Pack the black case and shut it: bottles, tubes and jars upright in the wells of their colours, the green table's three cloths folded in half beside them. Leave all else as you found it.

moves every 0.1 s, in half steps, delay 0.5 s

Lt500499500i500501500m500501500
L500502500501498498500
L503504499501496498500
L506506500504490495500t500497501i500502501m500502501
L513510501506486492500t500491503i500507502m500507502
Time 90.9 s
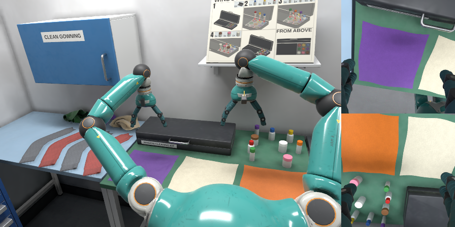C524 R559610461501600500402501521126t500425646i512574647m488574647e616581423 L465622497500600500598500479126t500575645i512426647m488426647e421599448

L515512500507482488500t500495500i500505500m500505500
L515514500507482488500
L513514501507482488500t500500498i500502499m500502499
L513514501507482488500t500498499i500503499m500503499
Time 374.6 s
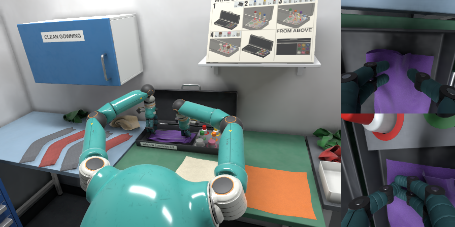C524 R509669551515588544471547417000t500496644i512503646m488502646e551620469 L463660554501600504535496594027t500523645i512479647m488478647e403621508

hold
hold
hold
hold
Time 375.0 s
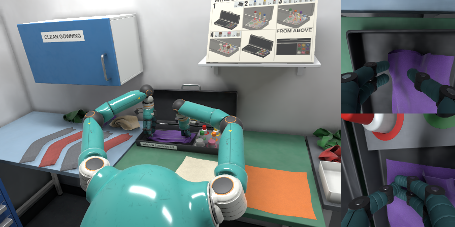C524 R509669551515588544471547417000t500496644i512503646m488502646e551620469 L460660546499600496537504593027t500523645i512479647m488478647e400620507

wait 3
L500506500497498501500
L500512500496496500500
L502516501
L501516503497498501500
L500516500
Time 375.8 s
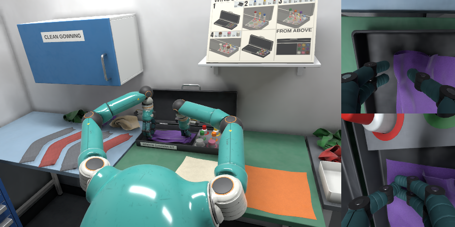C524 R509669551515588544471547417000t500496644i512503646m488502646e551620469 L459661544498600495537505593027t500523645i512479647m488478647e399620507

L500514500
L500512500497500501500
L500508500
L500504500497502501500
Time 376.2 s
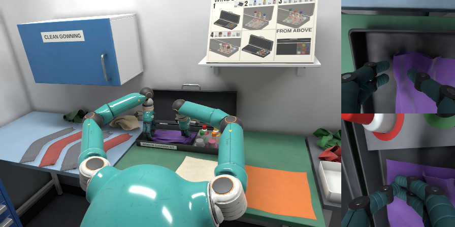C524 R509669551515588544471547417000t500496644i512503646m488502646e551620469 L459664544498600493535507593027t500523645i512479647m488478647e400621507

L500502500
Lt500498500i500502500m500501500
Lt500494499i500505499m500505499
Lt500498500i500502500m500502500
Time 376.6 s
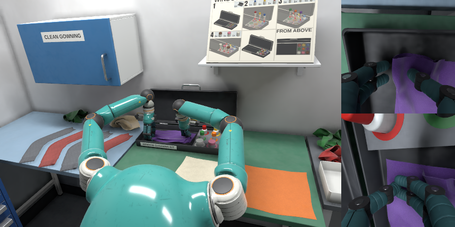C524 R509669551515588544471547417000t500496644i512503646m488502646e551620469 L459667545497600491534510593027t500523645i512479647m488478647e400623508

Lt500494498i500505498m500505498
Lt500499500i500501500m500501500
L499500502t500495499i500504499m500504499
Lt500492498i500506499m500506499
Lt500502501i500499501m500499501
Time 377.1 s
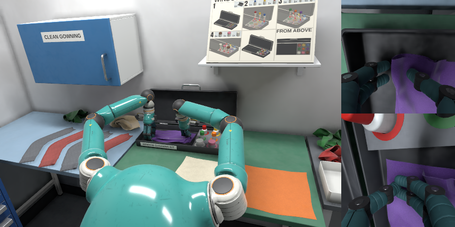C524 R509669551515588544471547417000t500496644i512503646m488502646e551620469 L459667544497599490535510593023t500521645i512480647m488480646e401623508

Lt500503501i500499501m500500501
L502500501t500501501i500500501
Lt500499501m500502501
L501500503t500497499i500503499m500502499
Lt500500501i500501500m500502500
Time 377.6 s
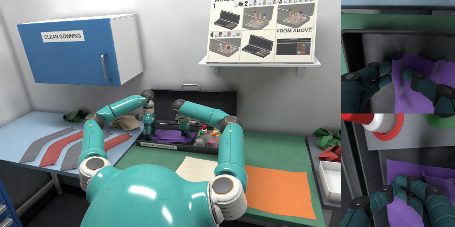C524 R509669551515588544471547417000t500496644i512503646m488502646e551620469 L459667545497599490535510593009t500513643i512487645m488486645e401623508

Lt500496499i500504499m500504499
Lt500499501i500502501m500502501
Lt500497499i500502499m500502499
L499500502t500491496i500507497m500507497
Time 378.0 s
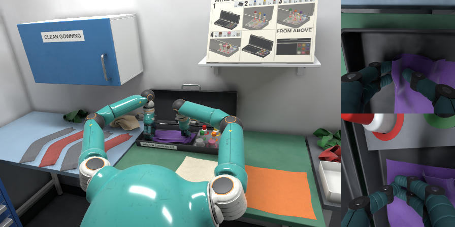C524 R509669551515588544471547417000t500496644i512503646m488502646e551620469 L459667545497599490535510593012t500515645i512486646m488485646e401623508

Lt500487494i500510496m500510496
Lt500491497i500507498m500507498
Lt500493497i500506498m500506498
L502500501t500491496i500508497m500508497
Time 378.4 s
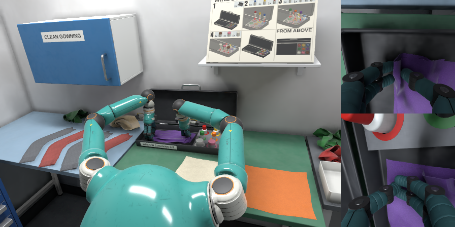C524 R509669551515588544471547417000t500496644i512503646m488502646e551620469 L459667545497599490535510593007t500512645i512489646m488488646e401623508

Lt500488494i500510496m500510496
L501500503t500486493i500511495m500511495
Li500512495m500512495
Lt500486493
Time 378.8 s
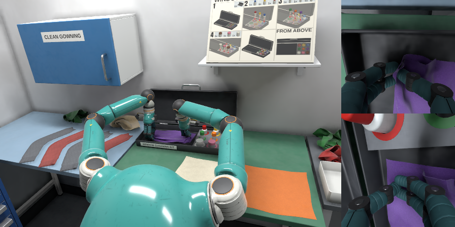C524 R509669551515588544471547417000t500496644i512503646m488502646e551620469 L459667545497599490535510593000t500507643i512493645m488492645e401623508

L499500502
L501500503
Lt500485492i500512494
hold
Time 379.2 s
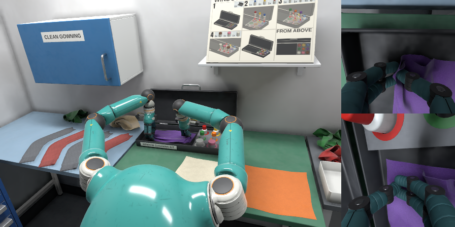C524 R509669551515588544471547417000t500496644i512503646m488502646e551620469 L460667546497599490535510593000t500506643i512494645m488493645e402623508

Lm500513494
hold
hold
hold
hold
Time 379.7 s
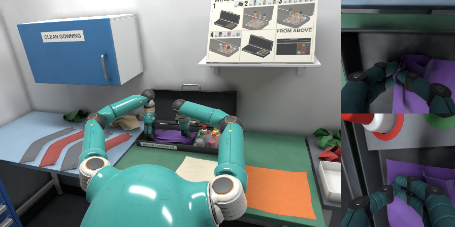C524 R509669551515588544471547417000t500496644i512503646m488502646e551620469 L460667546497599490535510593000t500505643i512494645m488493645e402623508

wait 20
L499496502
L501492503500498500500
L503486503
L505480504
L505478504
L506478507500498500500
L505478509502498501500
L505480509
L506482511503500499500
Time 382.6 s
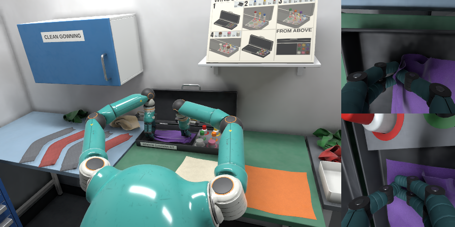C524 R509669551515588544471547417000t500496644i512503646m488502646e551620469 L460665547497599490534510593000t500505643i512494645m488493645e403622508

L507482514503500499500
L507484514504500500500
L507484514e512482497
L508484517505500498500e512476497
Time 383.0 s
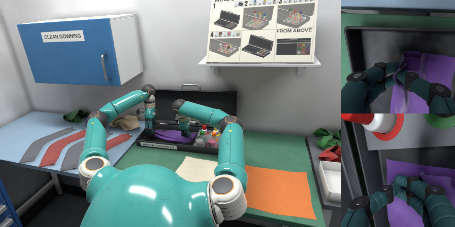C524 R509669551515588544471547417000t500496644i512503646m488502646e551620469 L461660548497600491534510594000t500505643i512494645m488493645e405620508

L508486517505500498500e510482496
L507490518505500498500
L508492521505500498500
L506494522507500499500
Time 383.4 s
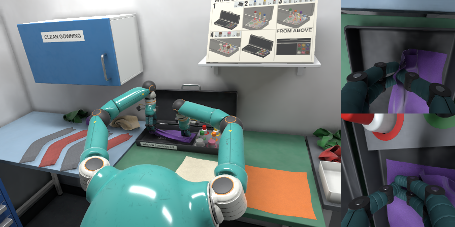C524 R509669551515588544471547417000t500496644i512503646m488502646e551620469 L462657551497600493534508594000t500505643i512494645m488493645e408618508

L507496520507500499500
L507496520508500497500
L508498523508500497500
L508498523505500498500
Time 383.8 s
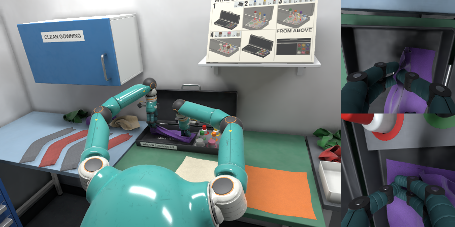C524 R509669551515588544471547417000t500496644i512503646m488502646e551620469 L464653554499600496534504594000t500505643i512494645m488493645e411615508

L506500522505500498500
L506502522505500498500
L504502521
L506502518503500499500
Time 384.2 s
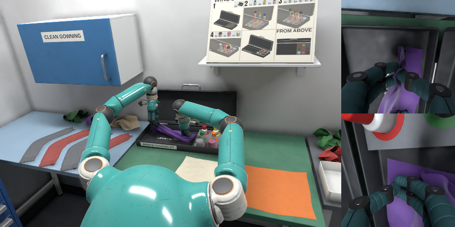C524 R509669551515588544471547417000t500496644i512503646m488502646e551620469 L466652559500600501534499594000t500505643i512494645m488493645e414614508

L505502513
L502502510
L501502507
hold
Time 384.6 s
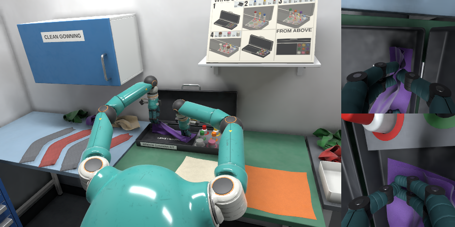C524 R509669551515588544471547417000t500496644i512503646m488502646e551620469 L467652564502600505534494594000t500505643i512494645m488493645e417614508

hold
hold
hold
hold
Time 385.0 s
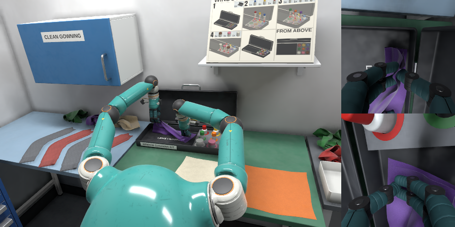C524 R509669551515588544471547417000t500496644i512503646m488502646e551620469 L468653567503600506534493594000t500505643i512494645m488493645e421615508

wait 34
L500502500
L498506499497500501500
L496512498492500503500
L495516496490500504500
L494516493490500504500
L494516493490500504500
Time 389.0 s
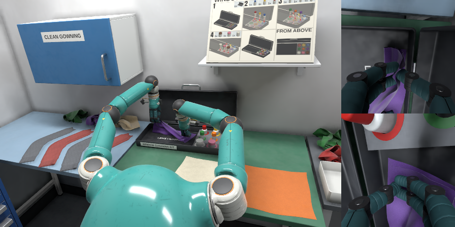C524 R509669551515588544471547417000t500496644i512503646m488502646e551620469 L468653568503600506534493594000t500505643i512494645m488493645e421615508

L493514491487498505500
L493514491487500505500
L493514491490500504500
L494514489490500502500
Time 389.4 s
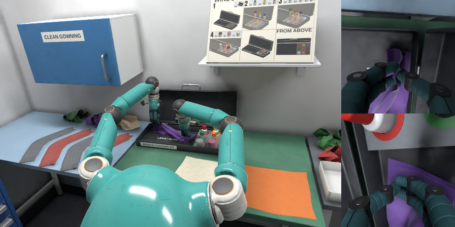C524 R509669551515588544471547417000t500496644i512503646m488502646e551620469 L467656567500600501534499594000t500505643i512494645m488493645e423616509

L494512489492500503500
L494512489491500505500
L496510490492500503500
L497508492495500502500
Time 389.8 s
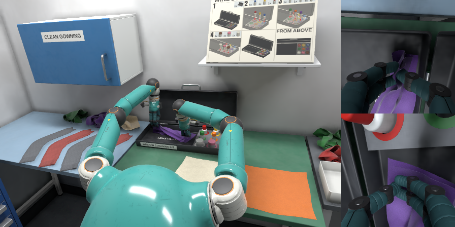C524 R509669551515588544471547417000t500496644i512503646m488502646e551620469 L466659564497599490533510594000t500505643i512494645m488493645e427618509

L495506496496500500500
L496504498497500501500
hold
hold
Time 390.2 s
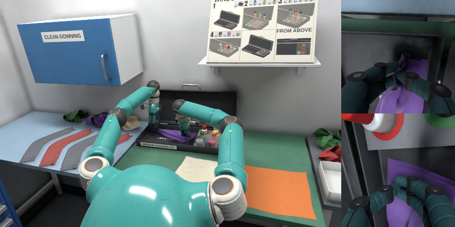C524 R509669551515588544471547417000t500496644i512503646m488502646e551620469 L465662562494599484533517593000t500505643i512494645m488493645e428620509

hold
hold
hold
hold
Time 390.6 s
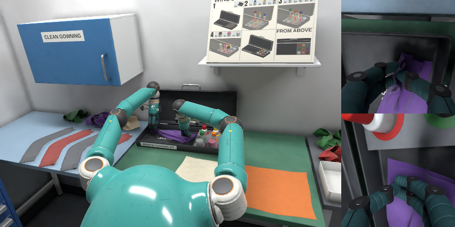C524 R509669551515588544471547417000t500496644i512503646m488502646e551620469 L464663561494598482533519593000t500505643i512494645m488493645e428620509

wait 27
L500498496
L500494494501500498500
L499488491503500497500
L499484487505500498500
L496482483507500499500
L496482483508500497500
L498484484506500496500
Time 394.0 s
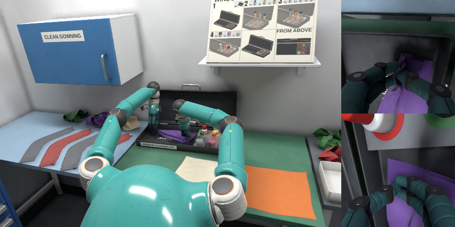C524 R509669551515588544471547417000t500496644i512503646m488502646e551620469 L464662560494598482533519593000t500505643i512494645m488493645e428620509

L497486481506500496500
L496488479505500498500
L494490478505500498500
L496494479506500496500
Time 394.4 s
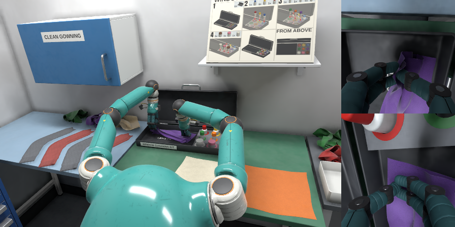C524 R509669551515588544471547417000t500496644i512503646m488502646e551620469 L463659558495599487533514593000t500505643i512494645m488493645e421618509

L494498478506500496500
L494506482505500498500
L495514487505500498500
L495520491
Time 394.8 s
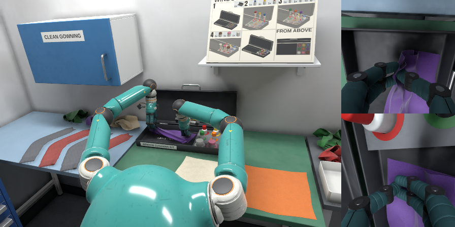C524 R509669551515588544471547417000t500496644i512503646m488502646e551620469 L463655553497600493533508594000t500505643i512494645m488493645e410616508

L494520493503500499500
L495522496503500499500
L495522496503500499500
L495522496503500499500
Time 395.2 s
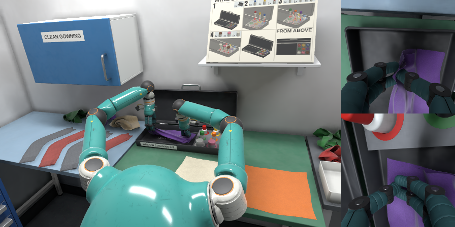C524 R509669551515588544471547417000t500496644i512503646m488502646e551620469 L462656550499600497534503594000t500505643i512494645m488493645e405616507

L498522495503500497500
L498518495503500499500
L496514498503500499500
L498510499
